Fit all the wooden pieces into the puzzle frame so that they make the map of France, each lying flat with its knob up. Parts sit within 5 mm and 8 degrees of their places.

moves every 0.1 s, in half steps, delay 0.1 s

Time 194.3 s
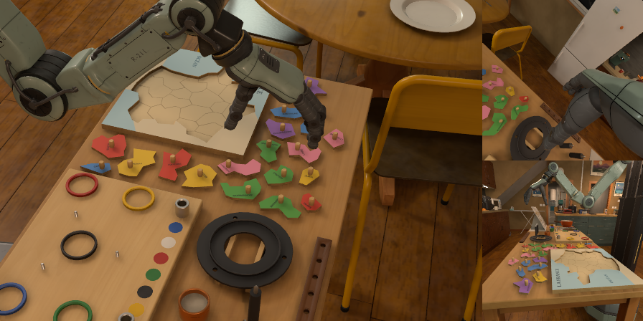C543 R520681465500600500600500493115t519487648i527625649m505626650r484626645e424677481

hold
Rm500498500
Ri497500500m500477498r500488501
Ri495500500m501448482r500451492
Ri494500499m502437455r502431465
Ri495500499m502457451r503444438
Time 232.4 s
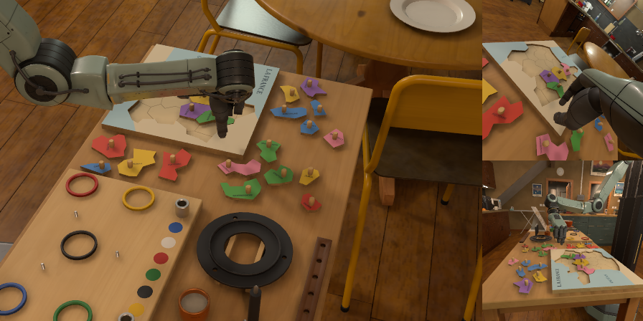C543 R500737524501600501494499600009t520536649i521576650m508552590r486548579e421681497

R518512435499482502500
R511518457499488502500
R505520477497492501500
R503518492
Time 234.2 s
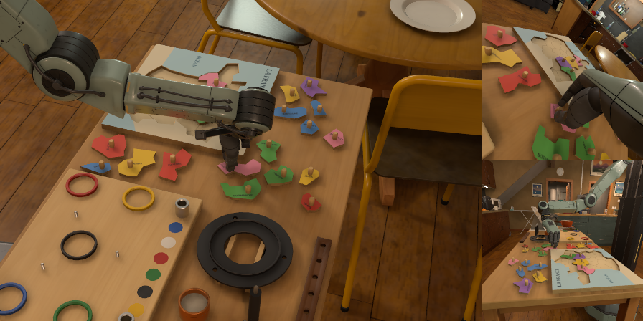C543 R503747514500600500483500599002t520540649i522570651m508552590r486548579e430674492

Rt499500500i500498499
Rt500504499i500495498m500500499
Rt501508498i501492497m500499496r500500497
R500488500t502510497i502490497r500500496
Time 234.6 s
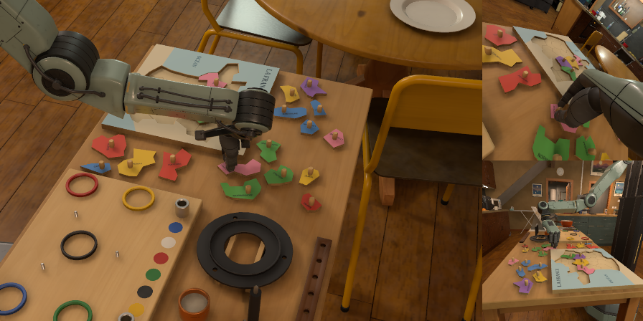C543 R503748514500600500483500599000t519541649i522568650m508552589r486548579e429674492

R500472500m500500496
R495462504503506499500t501511497i501489497m500500496r500500497
R487460513503512499500t501510497m500500496r500500497
R473466530503518499500m500500496r500501497
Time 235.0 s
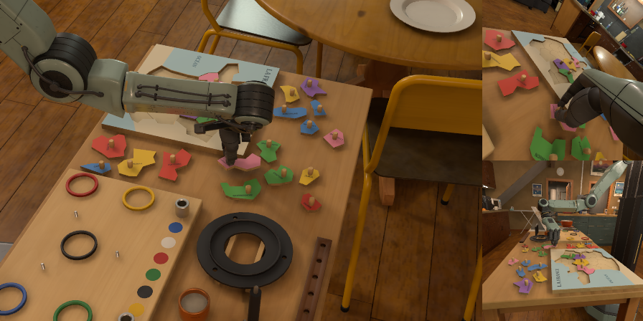C543 R502741515500600501486499599000t519542648i522568651m508552583r486548574e425678493

R461476546503522499500m500500496r500501497
R450486559503524499500
R443494570501528498500i502490496m500500497r500501497
R433500578501532498500
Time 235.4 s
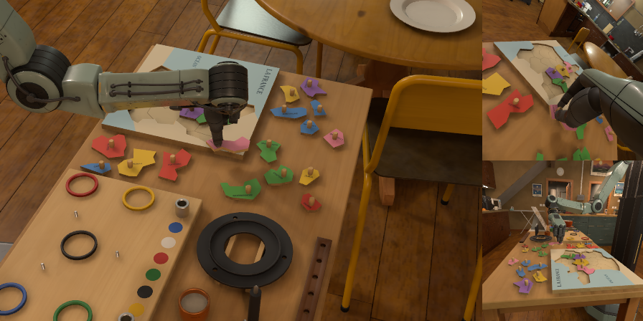C543 R494736525502600502504498600000t519542648i522567651m508552579r486549571e408688498

R425502587501534498500m500501498r500501498
R421500594502536497500
R419500596500538496500t503510497m500502498r500501499
R422502592499538497500
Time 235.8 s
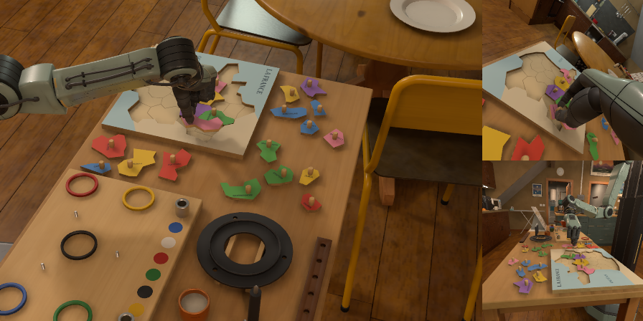C543 R477736545504600501531498595000t519542648i522567650m508553577r486551568e383696502

R428502587501534498500
R434500581501530498500
R438500574501530498500
R440502571501528498500
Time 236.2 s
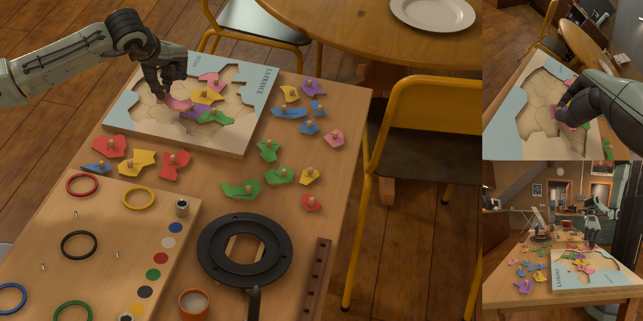C543 R461736564506600499554498584000t519542648i522567650m508554575r486551568e368698500

R447504564501524498500
R456506553501522498500
R468512539501518498500
R479522525500512500500
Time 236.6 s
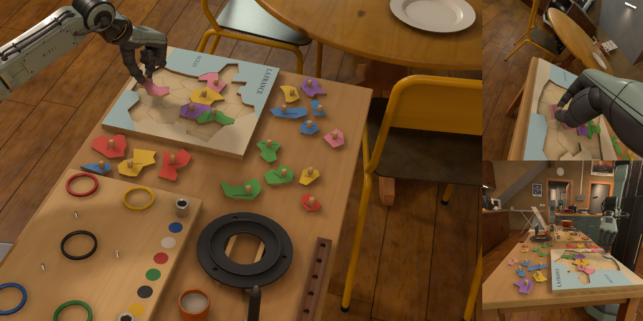C543 R450737577507600497569497573000t519542648i522567650m508554575r486551568e364698498

R490522512
R498518503502502501500
R500512500
hold
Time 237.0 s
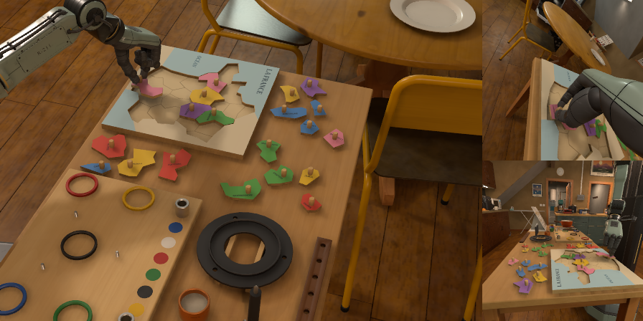C543 R448742579507600497572497569000t519542648i522567650m508554575r486551568e364698498

hold
hold
hold
R501498498502512501500
R504498498506522502500
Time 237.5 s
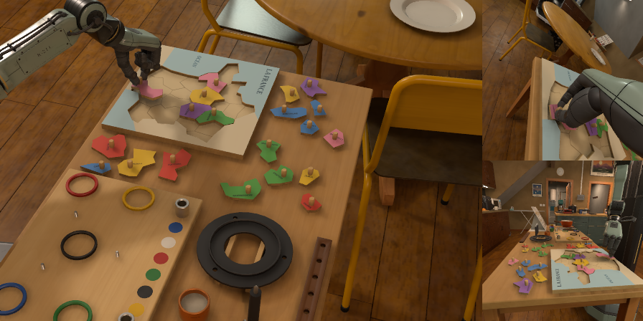C543 R448742579506600498574497567000t519542648i522567650m508554575r486551568e364698498

R503502499506516502500t504510497i501491497
R500506500
R500508500
R500508500
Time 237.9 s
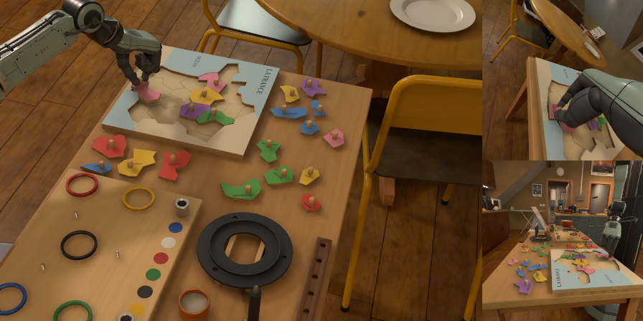C543 R449743579505600500579496561000t521542648i522568650m508554575r486551568e363698497

R500510500
R500510500
R498510499
R498510499
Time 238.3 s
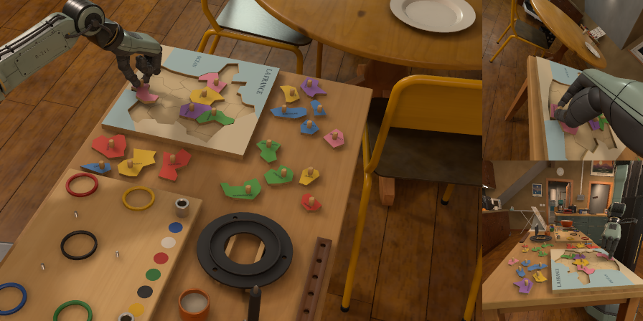C543 R449744579506600500579495561000t521543648i522569651m508554575r486551568e363698497

R498510499t501508498i502488497
hold
hold
hold
